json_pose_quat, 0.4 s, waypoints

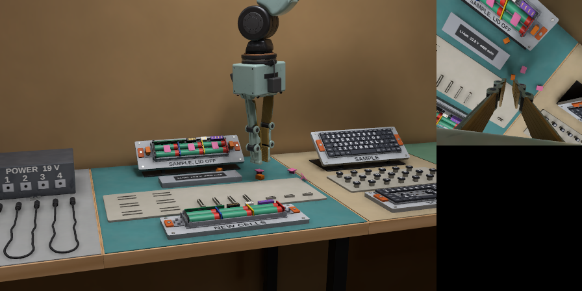R 601 -494 76, -4 0 -100, -88 -47 3, 21. Base. Camera 1064 738 421, -26 -93 -24, -96 27 0
{"arm": {"position": [0.601, -0.494, 0.076], "rotation": [0.011, 0.857, -0.515, -0.014], "gripper": 0.021}, "base": [0.000, 0.000, 0.000]}

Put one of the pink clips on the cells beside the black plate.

{"arm": {"position": [0.582, -0.553, 0.059], "rotation": [0.002, 0.804, -0.595, -0.001]}}
